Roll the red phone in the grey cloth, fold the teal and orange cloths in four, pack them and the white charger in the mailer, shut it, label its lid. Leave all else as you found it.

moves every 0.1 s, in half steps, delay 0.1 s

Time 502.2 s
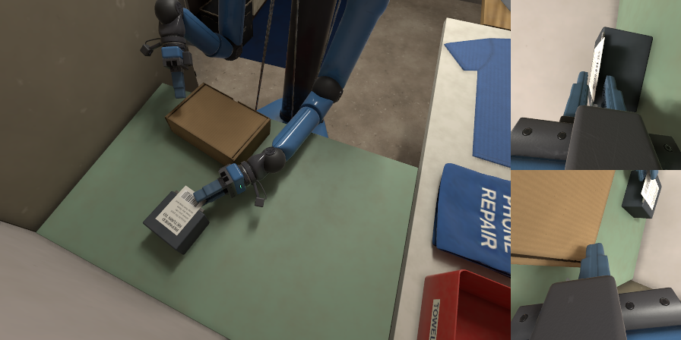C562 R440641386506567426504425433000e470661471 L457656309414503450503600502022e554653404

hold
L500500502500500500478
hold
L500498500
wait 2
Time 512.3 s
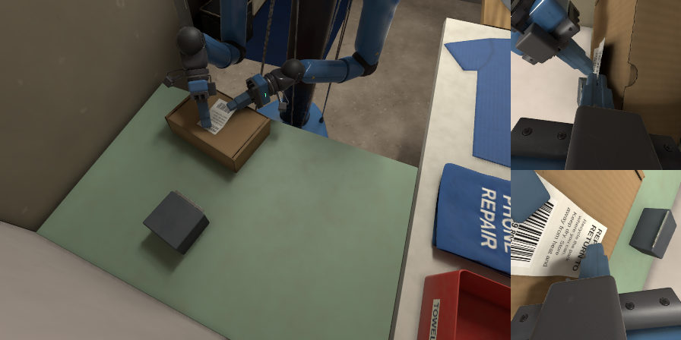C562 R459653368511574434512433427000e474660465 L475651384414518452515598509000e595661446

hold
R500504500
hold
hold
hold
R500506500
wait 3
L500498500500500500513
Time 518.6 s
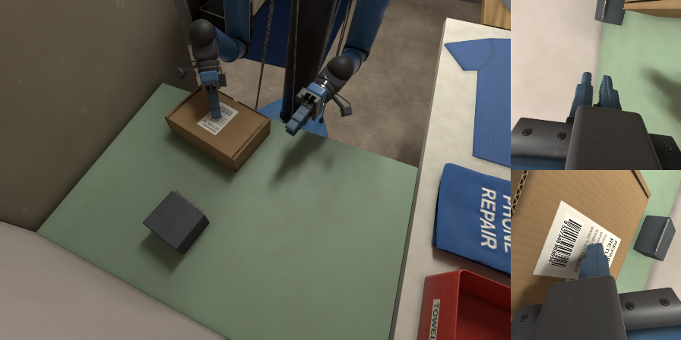C562 R466654376511572432512431429000e478662475 L519638352437521425513598516013e589660460

hold
hold
R500502500
R500506500
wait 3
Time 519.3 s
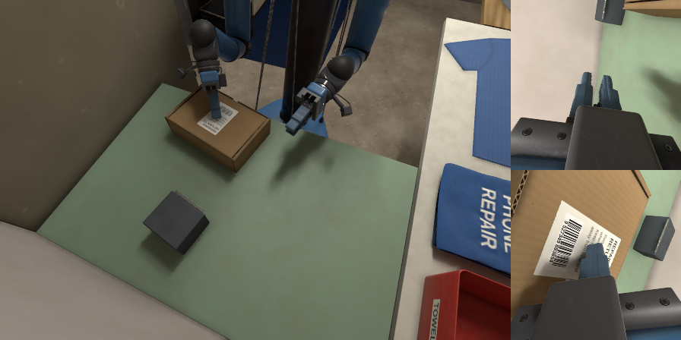C562 R466654376511572431512430429000e478662475 L519638352437521425513598516013e589660460

R502506500
hold
L500500500
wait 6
R502498500
R502498502
R506496506
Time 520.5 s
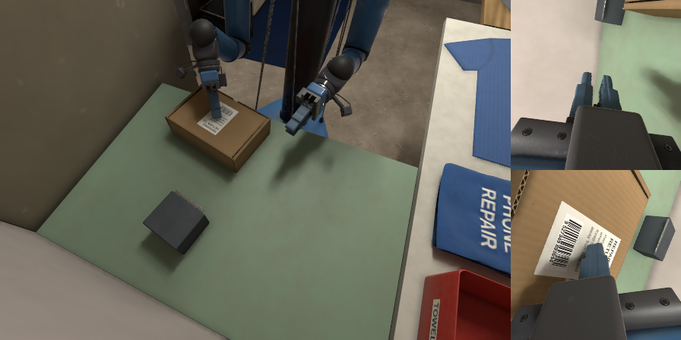C562 R466653377511572432512431429000e478662475 L519638352437521425513598516013e590660460

R509494511
R513494519498500498500
R518496525496500498500
R518500525496500498500
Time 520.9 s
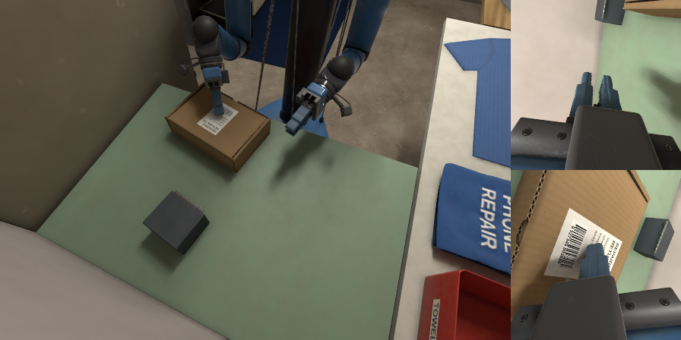C562 R468652380512572431511430429000e479663477 L519638352437521425513598516013e590660460

R513500519496500500500
R509504513
R507508510
R504508506
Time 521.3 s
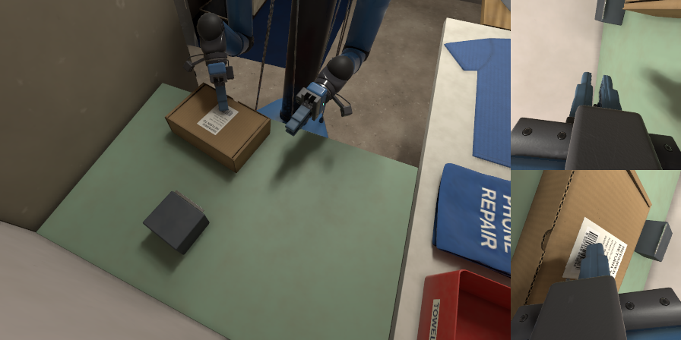C562 R471653384512570430511429431000e481663485 L519638352437521425513598516013e589660460

R502506502
hold
R500504502
hold
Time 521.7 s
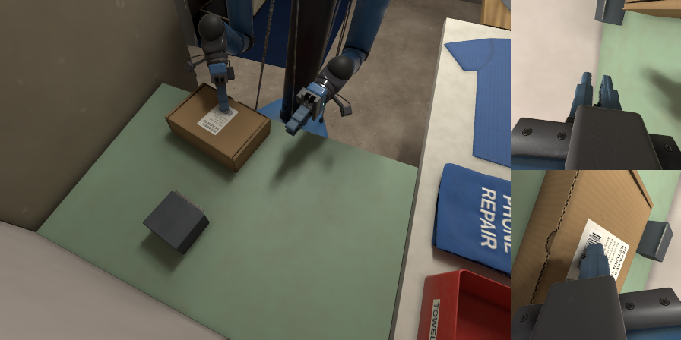C562 R471654384512570429511428431000e481663485 L519638352437521425513598516013e589660460

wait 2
R500506502
R500508502
hold
R500506502 L500500500
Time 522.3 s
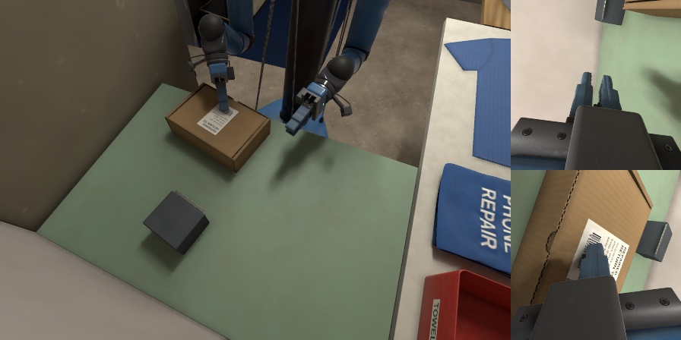C562 R471654384511569429511428432000e481663486 L519638352437521425513598516013e590660460

hold
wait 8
R500498500502500500500
R498496498
R495492492502500498500
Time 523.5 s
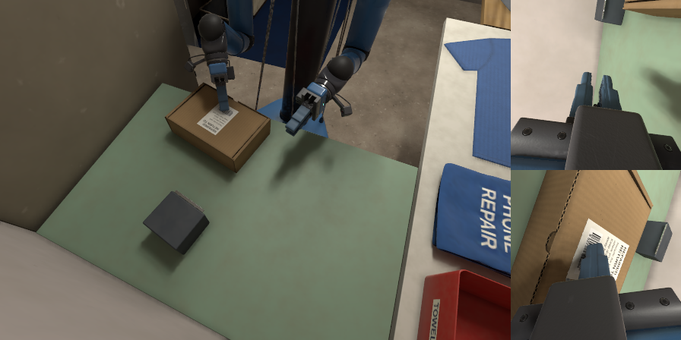C562 R471653384511570429511428431000e481663485 L519638352437521425513598516013e590660460

R491490487
R482492477504500500500
R476496467504500502500
R471498458504500502500
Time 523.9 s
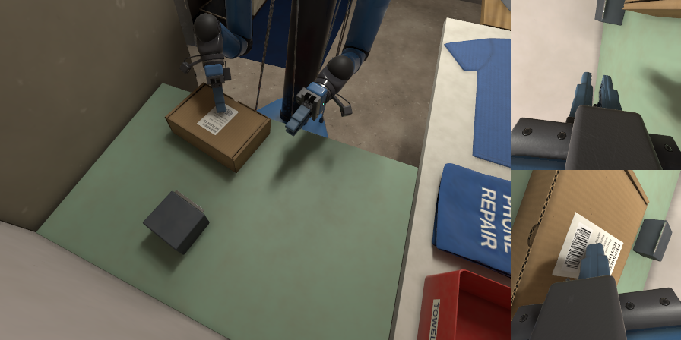C562 R468652379512571431511430430000e479663477 L519638352437521425513598516013e590660460

R469498454504500500500
R473498462504500500500
R480500471504500502500
R487504483
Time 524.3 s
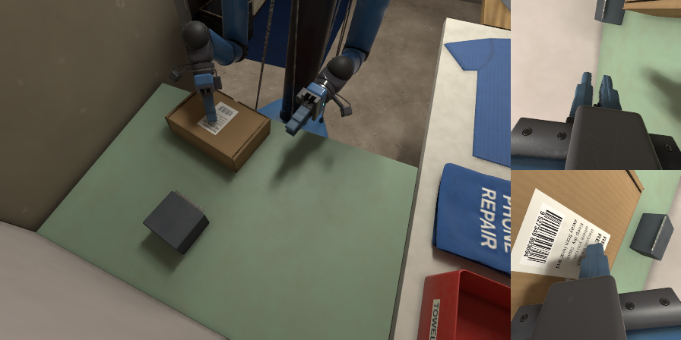C562 R463652371512573433511432428000e475661469 L519638352437521425513598516013e590660460

R491508491
R496510494
R498506496
hold
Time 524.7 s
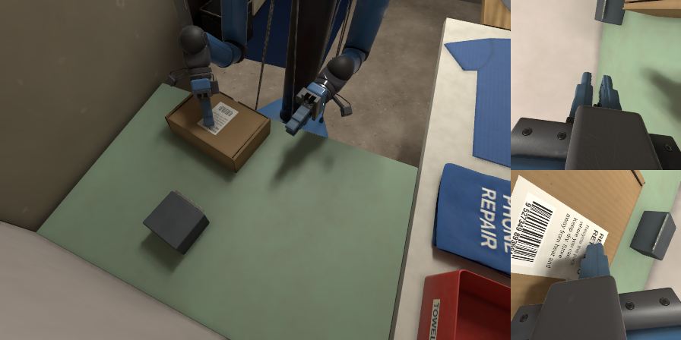C562 R461653369512574433512432427000e474661466 L519638352437521425513598516013e590660460

R500504500
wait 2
R500506500
R500508500
hold
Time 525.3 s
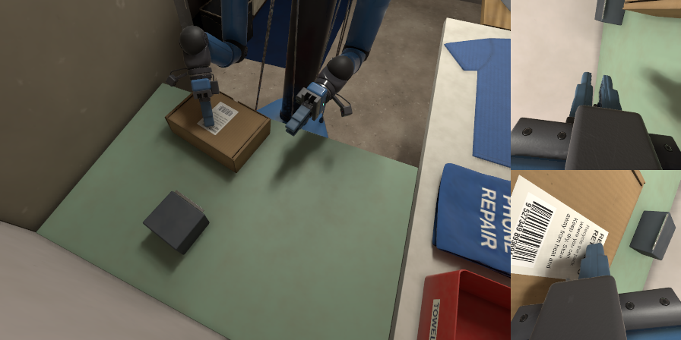C562 R461653369511573433512432428000e475661467 L519638352437521425513598516013e590660460

hold
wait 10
R500506500 L500496498
R500496500e500486500 L500488500e500486500
R500480500e500472502 L498474500e500470502
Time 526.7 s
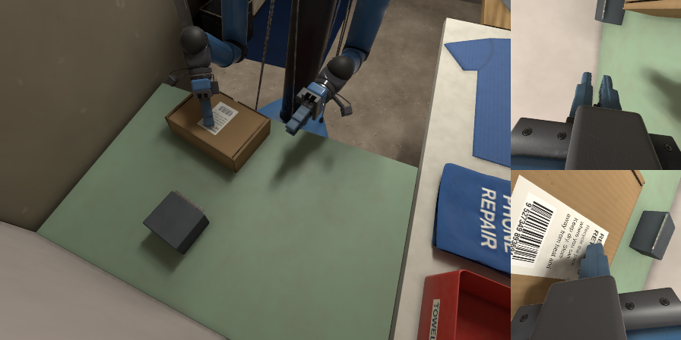C562 R461653369511573433512432428000e475661467 L519638352437521425513598516013e589660460

R500460500e500460498 L498460500e500460500
R500448502e498456494 L500450500e498460496
R500446500e497456492 L502448502e498460496
R500456500e498458496 L502454500e498460498
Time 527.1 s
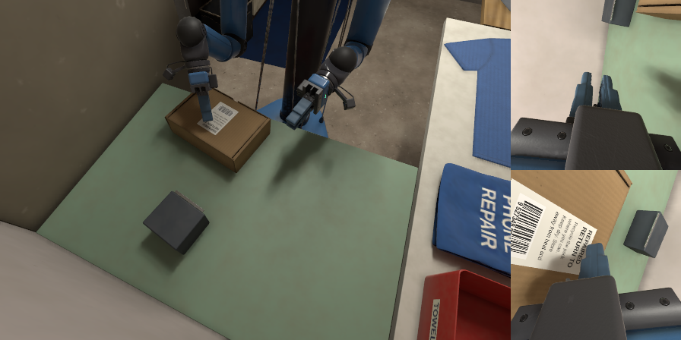C562 R461644369511574433512432427000e474651466 L519628352437521425513598516013e589650459

R500460500e500460500 L500458500e500460500
R500460500e500460500 L498460500e500460500
R500460500e500460500 L500462500e500460500
R500462500e500460502 L500462500e500460502
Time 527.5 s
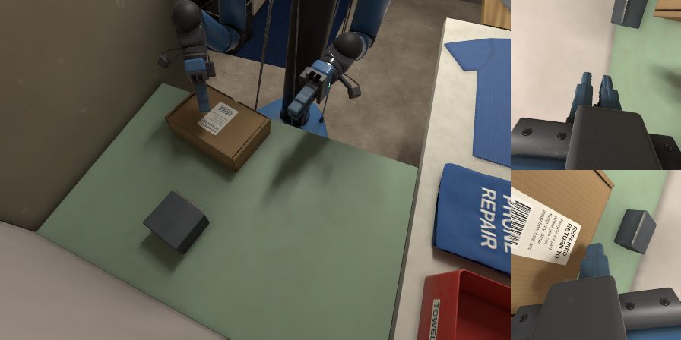C562 R461636369511574433512432427000e474644466 L519620352437521425513598516013e589643459

R500462500e500460502 L500462500e500460502
R500460500e500460500 L500460500e500460500
R500460500e500460500 L500460500e500460500
R500464500e502460504 L500464500e502458502
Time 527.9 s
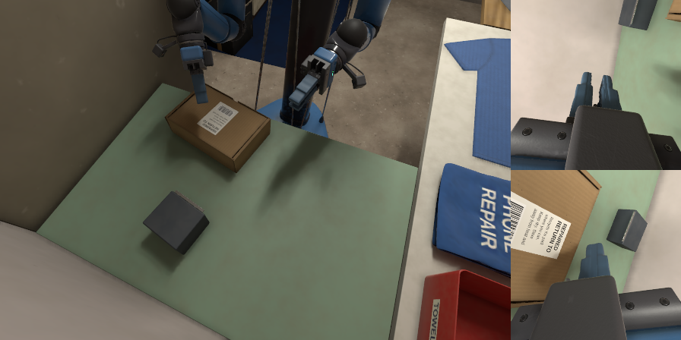C562 R461626369511574433512432427000e474633466 L519610352437521425513598516013e589632459

R500476500e503464510 L500474500e505460508
R500490502e503480508 Le502476506
hold
hold
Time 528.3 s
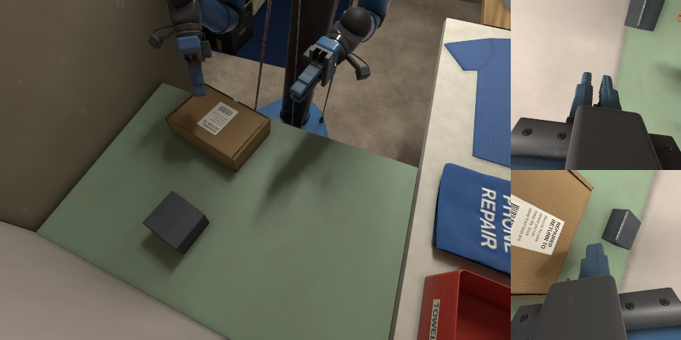C562 R461622369512574434512433427000e475628467 L519606352437521425513598516013e590627460

L500496500
hold
R500498500500500500540 L500498500500500500540
R497498508498502500540 L502500500500500500540
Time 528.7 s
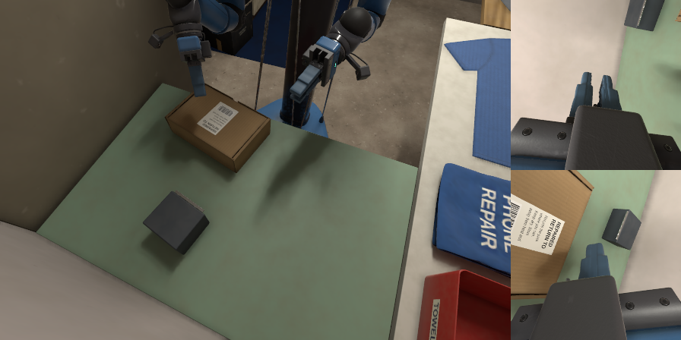C562 R461622369511574433512432427000e475628467 L519606352437521425513598516013e590627460

R491498517498504500540 L506500500500500500540
R484498527496508500540 L508500497500500500540
R480498535496510500540 L510498495500500500540
R478498537496510500540 L510498495500500500540
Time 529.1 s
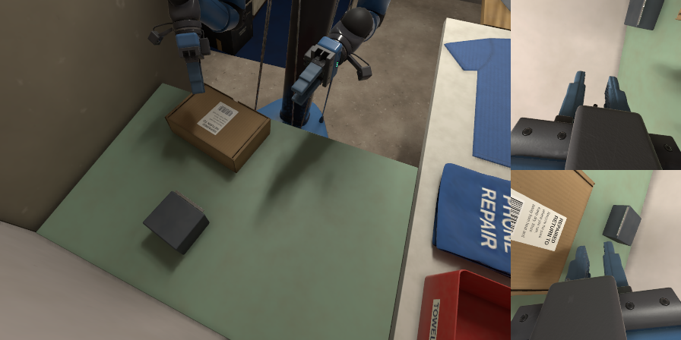C562 R458622373508572431508431428037e476630473 L520606351437521425513598516043e589627460

R478498537496510500540 L510498497500500500540
R478500537494510500536 L510500497500500500529
R478500537494510500500 L512500495
R478498537496510500500 L512500495
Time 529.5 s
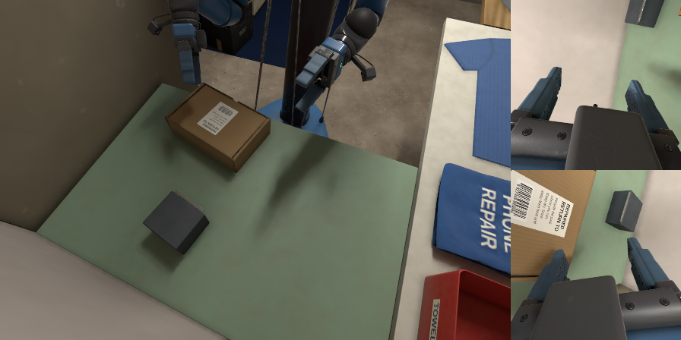C562 R453622382503569428503428431094e479630482 L522606350437521425513598516094e588627461

R478498535496510500500 L510500495
R482500529496508500500 L508500495
R489500521498506500500 L506498498
R495498510
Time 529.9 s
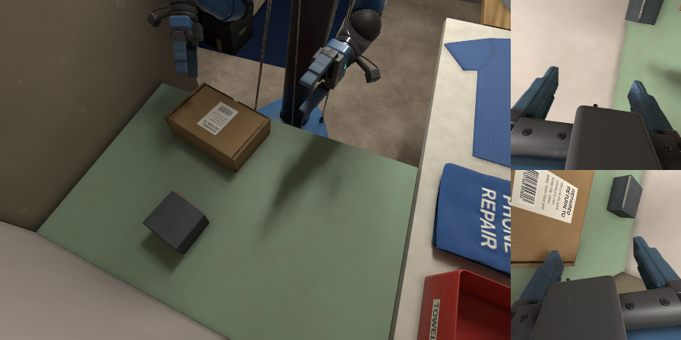C562 R449622389498567426499426433094e482630487 L524606349437521425513598516094e587627461

L502500500
hold
hold
hold
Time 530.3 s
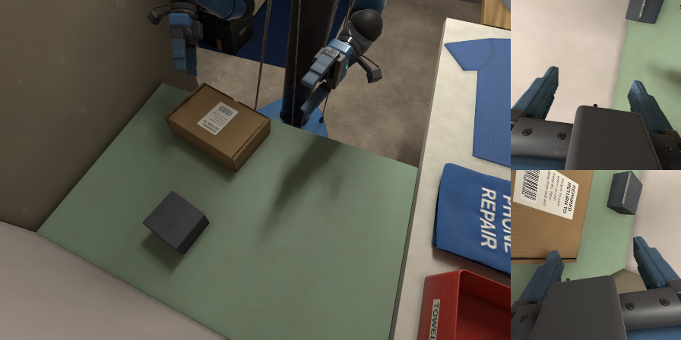C562 R449621390498567426498426433094e483630488 L525606349437521425513598516094e587627461

hold
hold
hold
hold
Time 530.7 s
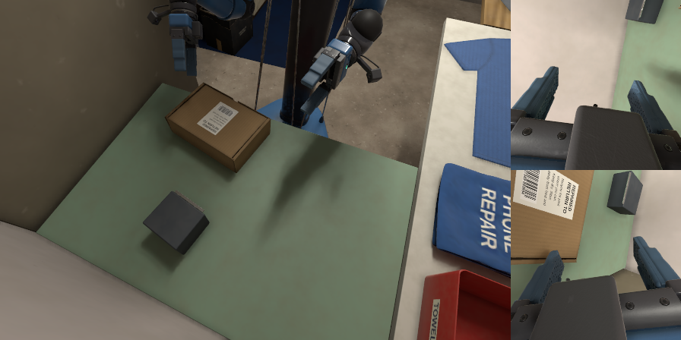C562 R449622390498567426498426433094e482630488 L525606349437521425513598516094e587627461

hold
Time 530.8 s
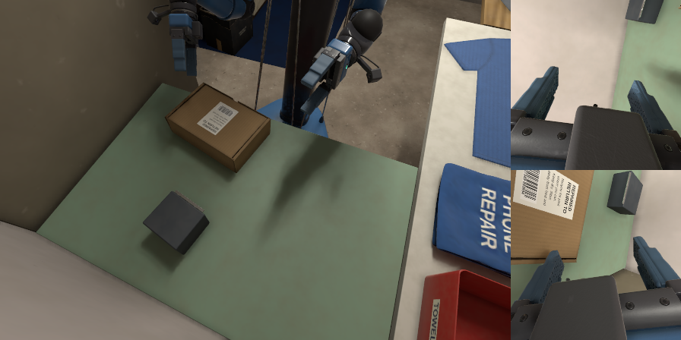C562 R449622390498567426498426433094e482630488 L525606349437521425513598516094e587627461

hold
hold
hold
hold
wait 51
done
